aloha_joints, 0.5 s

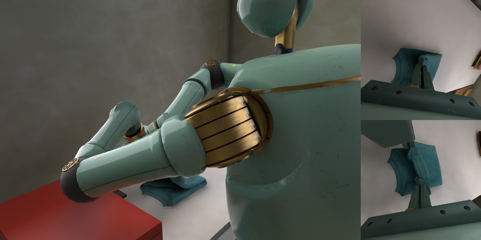R joints 104 -13 -110 94 125 -122 146, 396 33 875, 28 -43 -86, -1 -90 44, 3. L joints 70 26 -65 95 105 -96 -90, 508 35 875, 0 -42 -91, 0 -91 42, 4. Torso joints 271. Base. Camera -160 602 1312, 65 -70 -32, -74 -67 -3
[1.228, 0.459, -1.127, 1.664, 1.839, -1.681, -1.580, 0.03, 1.809, -0.226, -1.921, 1.636, 2.189, -2.133, 2.542, 0.03, 0.271, 0.000, 0.000, 0.000]

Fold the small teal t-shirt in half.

[1.114, 0.508, -1.080, 1.650, 1.778, -1.580, -1.723, 0.00, 1.718, -0.335, -1.990, 1.465, 2.160, -2.148, 2.502, 0.00, 0.270, 0.000, 0.000, 0.000]
